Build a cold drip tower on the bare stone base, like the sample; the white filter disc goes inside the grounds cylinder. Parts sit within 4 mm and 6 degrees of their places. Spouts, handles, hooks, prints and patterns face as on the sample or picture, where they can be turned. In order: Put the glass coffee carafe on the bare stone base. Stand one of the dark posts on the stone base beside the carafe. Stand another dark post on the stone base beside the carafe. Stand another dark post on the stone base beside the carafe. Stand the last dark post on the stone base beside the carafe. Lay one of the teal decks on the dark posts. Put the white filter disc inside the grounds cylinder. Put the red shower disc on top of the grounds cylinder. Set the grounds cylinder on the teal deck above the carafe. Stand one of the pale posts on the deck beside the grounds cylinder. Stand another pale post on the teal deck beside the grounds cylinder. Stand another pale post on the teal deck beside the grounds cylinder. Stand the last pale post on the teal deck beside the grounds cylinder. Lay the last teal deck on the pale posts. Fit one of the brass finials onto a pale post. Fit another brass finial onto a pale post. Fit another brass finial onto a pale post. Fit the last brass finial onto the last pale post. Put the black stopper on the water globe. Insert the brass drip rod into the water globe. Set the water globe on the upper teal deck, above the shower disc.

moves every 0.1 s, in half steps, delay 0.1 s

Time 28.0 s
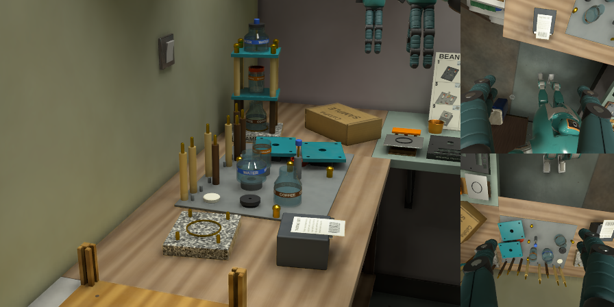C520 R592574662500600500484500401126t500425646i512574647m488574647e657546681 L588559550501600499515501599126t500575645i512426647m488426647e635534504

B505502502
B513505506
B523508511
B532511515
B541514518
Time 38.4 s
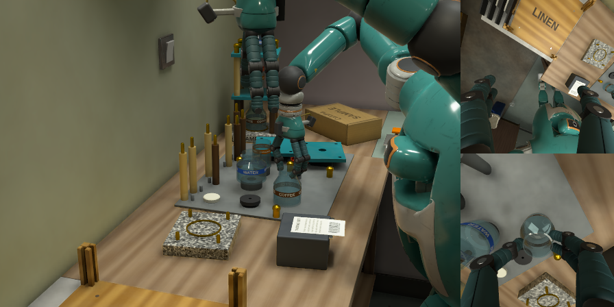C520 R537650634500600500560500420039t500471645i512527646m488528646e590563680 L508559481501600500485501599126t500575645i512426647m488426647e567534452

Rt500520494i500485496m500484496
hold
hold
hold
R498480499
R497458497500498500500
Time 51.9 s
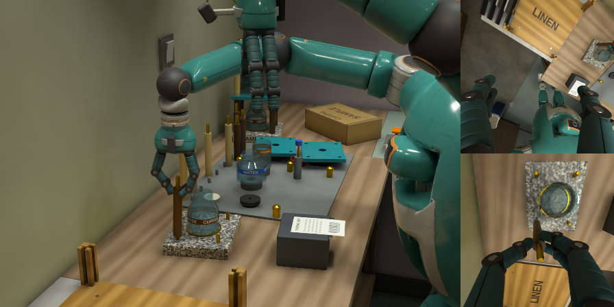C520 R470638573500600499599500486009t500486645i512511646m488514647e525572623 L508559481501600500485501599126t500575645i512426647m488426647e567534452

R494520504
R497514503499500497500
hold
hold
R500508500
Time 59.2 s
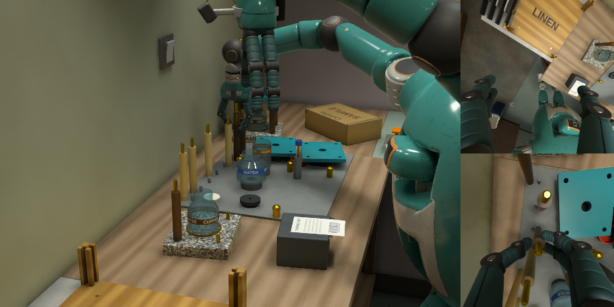C520 R505645713502599516599500486014t500484646i512515647m488515647e571570676 L508559481501600500485501599126t500575645i512426647m488426647e567534452

Rt500505498i500496498m500495498
Rt500514494i500491496m500489495
Rt500517492i500490495m500487495
R500496500t500516493
R501476498
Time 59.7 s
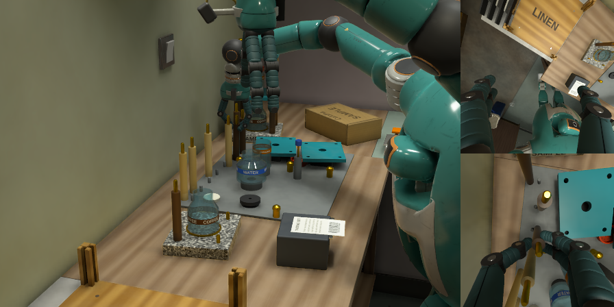C520 R505645713502599516599500486010t500485645i512513646m488513647e571570676 L508559481501600500485501599126t500575645i512426647m488426647e567534452

R500452496
R503426484i500490496
R508410466
R513412445
R515424426i500489495m500487495
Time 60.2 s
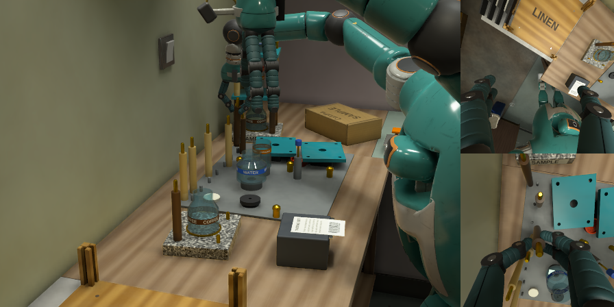C520 R506627708502599516599500486010t500485645i512513646m488513647e575566676 L508559481501600500485501599126t500575645i512426647m488426647e567534452

R518440409t500517492i500487494m500485494
R517454401t500519491i500486494m500483493
R517466396t500520491i500485494
R515474391
R514484388
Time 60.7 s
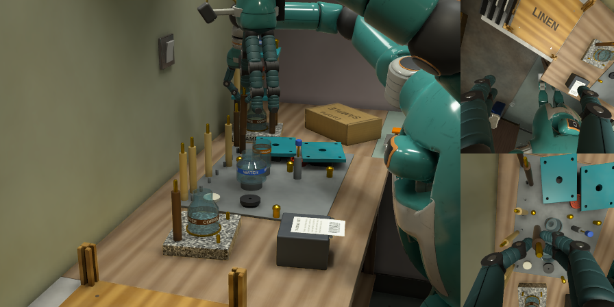C520 R510614682502599516599501486010t500486645i512512646m488513647e583562678 L508559481501600500485501599126t500575645i512426647m488426647e567534452

R509490388
R507496388
R504500386t500517492i500487494m500485494
R501504387t500514494i500490496m500488495
R498506388e450494478
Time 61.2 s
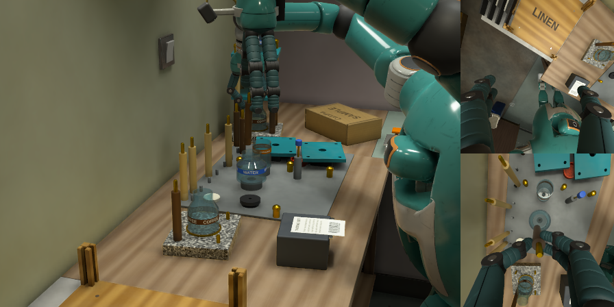C520 R512612652502599516599500486010t500486645i512512646m488513647e579562676 L508559481501600499485501599126t500575645i512426647m488426647e567534452

R496508389e445488472
R492510388
R490516389
R487518390
R484520391
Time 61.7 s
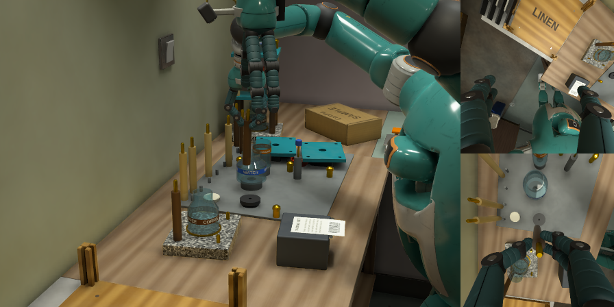C520 R510615624502599516599500486010t500486645i512512646m488513647e562560668 L508559481501600499485501599126t500575645i512426647m488426647e567534452

R482520392e426498435
R479522393e429498428
R476524394e431502422
R475526393
R475532397
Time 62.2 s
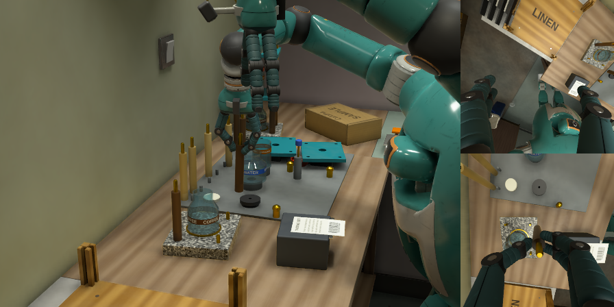C520 R504621592502599516599500486010t500486645i512512646m488513647e542560650 L508559481501600500485501599126t500575645i512426647m488426647e567534452

R471532400
R474536408
R482534431t500515494i500489496m500487495
R488528458t500514494
R493516482
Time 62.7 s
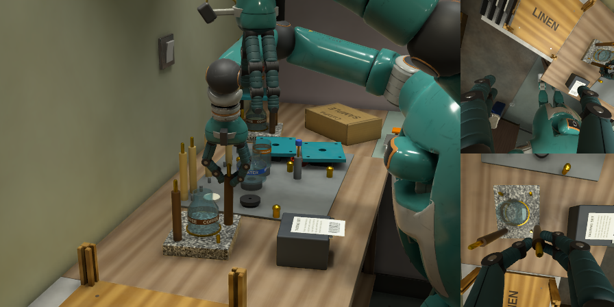C520 R498630570503599516599500486010t500486645i512512646m488513647e528565628 L508559481501600500485501599126t500575645i512426647m488426647e567534452

R498506495m500488495
hold
hold
R485502500
R472504499
R475510498
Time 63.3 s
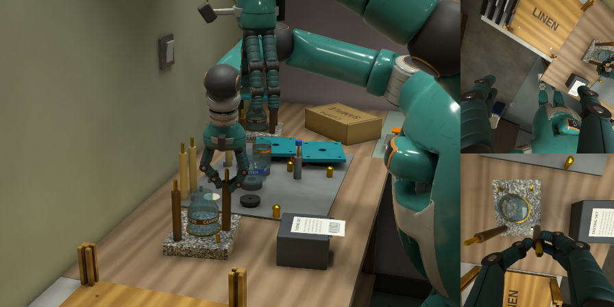C520 R496632568502599515599500486010t500485645i512512646m488513647e527566626 L508559481501600500485501599126t500575645i512426647m488426647e567534452

R486514498
R496516500
R500514500
R500514500
R500512500
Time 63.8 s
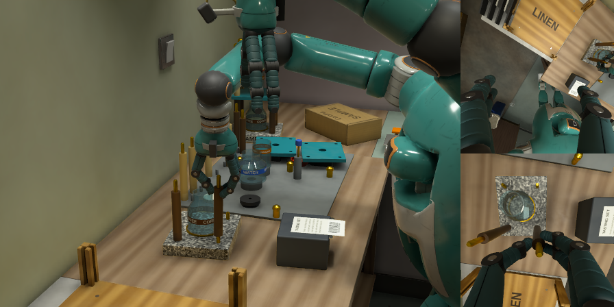C520 R492636567502599515599500486010t500485645i512512646m488513647e526569624 L508559481501600500485501599126t500575645i512426647m488426647e567534452

R500508500
Rt500516493i500488495m500486495
Rt500518492i500486494m500485494
Rt500520490i500485493m500483493
R499504502i500484493
R498512504498500499500t500521490m500482493
R498520506496500498500
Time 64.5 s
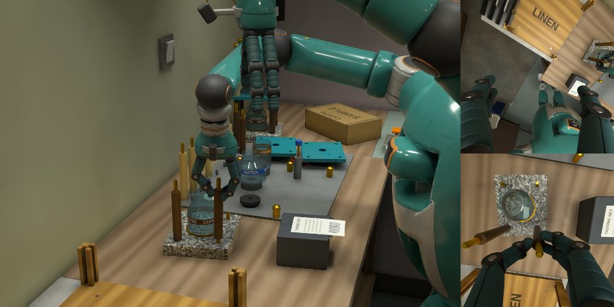C520 R492637567502599515599500486009t500486645i512512646m488513647e526569624 L508559481501600500485501599126t500575645i512426647m488426647e567534451

R497524507494500498500m500482492
R497522507
R498516506499500497500
R499510502499500497500
hold
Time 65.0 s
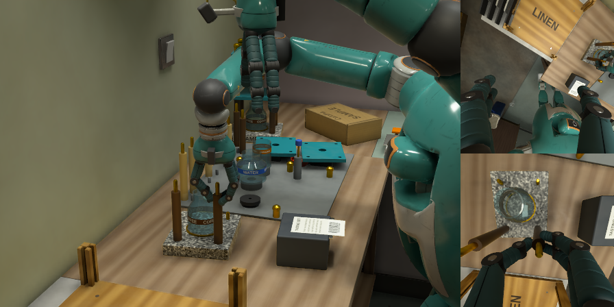C520 R492640568504599512599498486009t500486645i512512646m488513646e526572626 L508559481501600500485501599126t500575645i512426647m488426647e567534451

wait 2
R501510503
R501508503
R499504502
R499502502
Rt500516493i500488495m500487495
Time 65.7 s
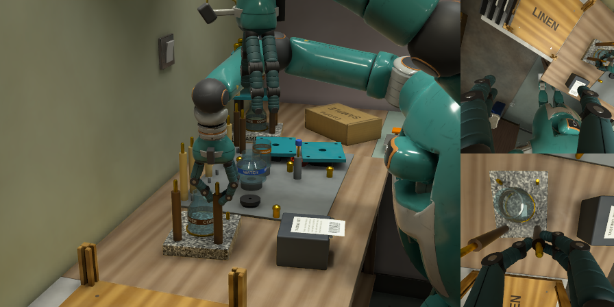C520 R492640569504599512599497486009t500486645i512512646m488513646e526572626 L508559481501600500485501599126t500575645i512426647m488426647e567534452

Rt500505498i500496499m500495499
Rt500499500i500501500m500501500
Rt500498500i500502500m500502500
Rt500497500i500503500m500503500
R500502500t500496500i500504500m500504500
Rt500494500i500507500m500507500
Rt500497500
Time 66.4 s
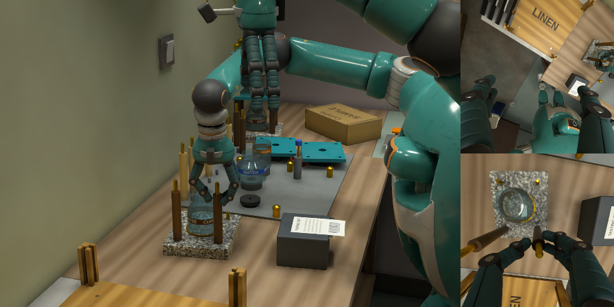C520 R492640569505599512599497486018t500481645i512516646m488517647e526572626 L508559481501600500485501599126t500575645i512426647m488426647e567534452

Rt500498500m500503500
hold
hold
hold
R500480500
R500458500t500499500i500501500
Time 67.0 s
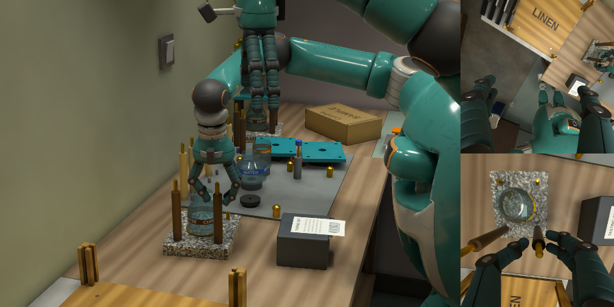C520 R492640569505599512599497486026t500478645i512521646m488521647e526572626 L508559481501600500485501599126t500575645i512426647m488426647e567534452

R500442500
R503440503e509466500
R504452517500498500500
R504468537500494500500
R506482566502490501500
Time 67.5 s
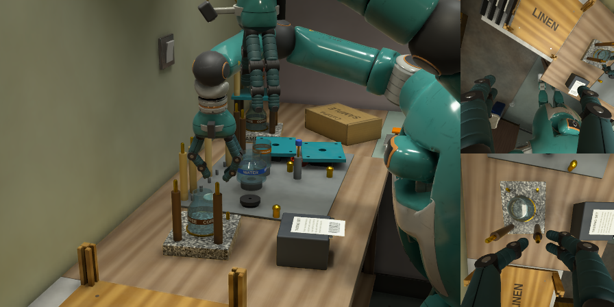C520 R492626571504599512599498487027t500477645i512522646m488521647e528565627 L508559481500600500485500599126t500575645i512426647m488426647e567534452

R508484591502488501500
R512488603500486500500
R512492608500484500500
R511494610502484501500
R512496608503486499500
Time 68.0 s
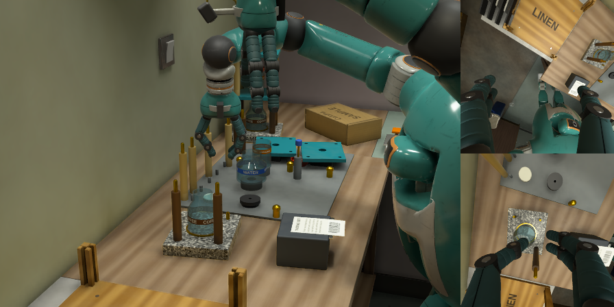C520 R495622596501599512600499500027t500477645i512522646m488521647e538563646 L508559481501600500485500599126t500575645i512426647m488426647e567534452

R512498608501486498500
R511498610500484500500
R511498610502484501500e567494557
R512498608502486501500
R512500608502486501500
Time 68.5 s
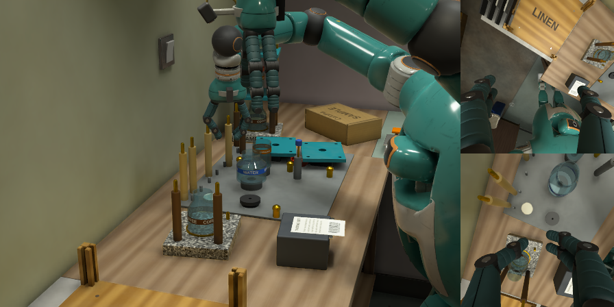C520 R498622626499599513599499514027t500477645i512522646m488521647e555563664 L508559481501600500485500599126t500575645i512426647m488426647e567534452

R512502608502484501500
R511502610502484501500
R511502610500484500500
R512502608500484500500
R512502608502484501500
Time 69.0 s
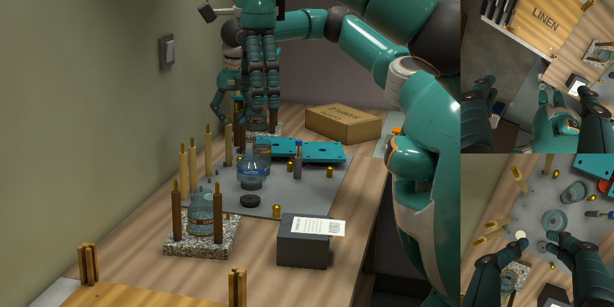C520 R502622655497599513596499528027t500477645i512522646m488521647e572563674 L508559481501600500485500599126t500575645i512426647m488426647e567534452

R511504610502486501500
R509504609502486501500
R512506608502484501500
R512506608501484503500
R511506610501484503500
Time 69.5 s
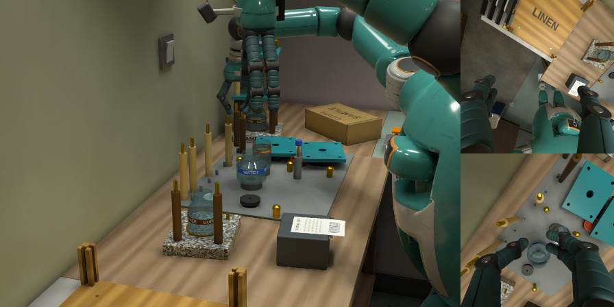C520 R505623685495599513591499541027t500477645i512522646m488521647e583563678 L508559481501600500485500599126t500575645i512426647m488426647e567534452

R511506610502484501500
R510510607502484501500
R510512607502484501500
R510514602502484501500
R511516596502486501500
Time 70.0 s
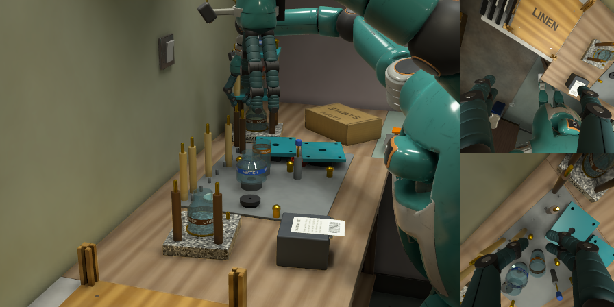C520 R509625714492599513584500554027t500477645i512522646m488521647e584564678 L508559481501600500485500599126t500575645i512426647m488426647e567534452

R508520573502490501500
R503518547502492501500
R501512522
R501504507
R500500500
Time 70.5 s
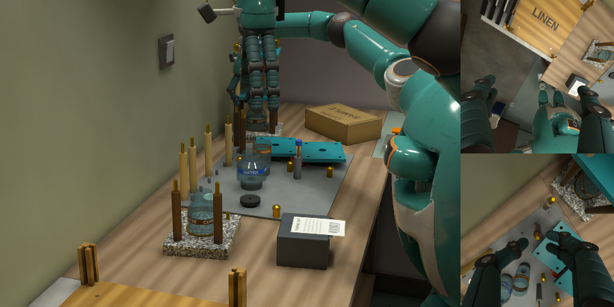C520 R511629728491599512580500560027t500477645i512522646m488521647e577568678 L508559481501600500485501599126t500575645i512426647m488426647e567534452

hold
R500502500
R498518499
R499536497
R497552497
R498558499
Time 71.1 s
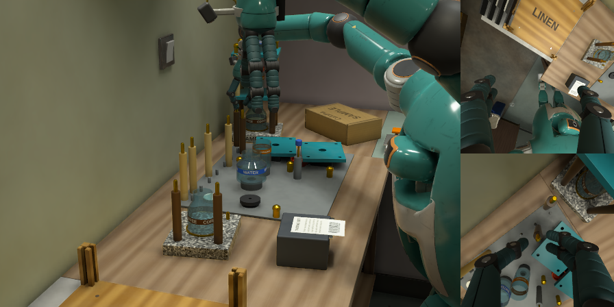C520 R510633728491599513580500560027t500477645i512522646m488521647e577568678 L508559481501600500485501599126t500575645i512426647m488426647e567534452

R500552500
R500538500
R500520500
hold
hold
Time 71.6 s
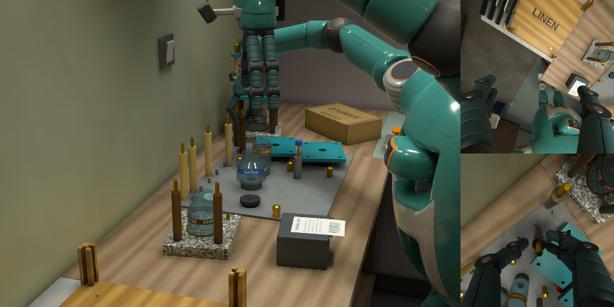C520 R510645728491599513580500560027t500477645i512522646m488521647e575571678 L508559481501600500485501599126t500575645i512426647m488426647e567534452

Rt500503500i500496500m500495500
R501500498t500504500i500495500
Rt500504500m500495500
R500500500t500504500i500495500m500494500
Rt500504500i500495500m500495500
Rt500504500i500495500m500494500
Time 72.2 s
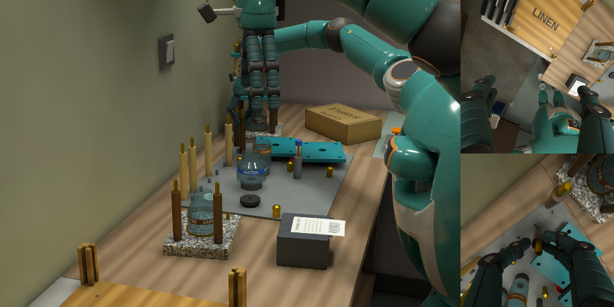C520 R510645728491599513580500560019t500481645i512518646m488517647e576571678 L508559481501600500485501599126t500575645i512426647m488426647e567534452

Rt500499500i500495500m500499499
Rt500503499i500498499m500496498
Rt500512495i500493497m500491496
Rt500520492i500488495m500486495
R500498500t500515494i500490496m500489496
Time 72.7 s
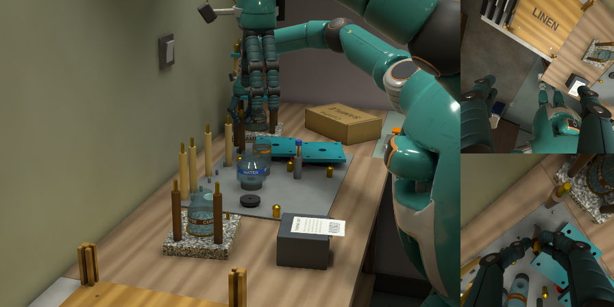C520 R510645728491599513580500560012t500483645i512513646m488512646e575571678 L508559481501600500485501599126t500575645i512426647m488426647e567534452

R504482495m500489496
R507462488
R510444467
R514434443i500489495
R511434424
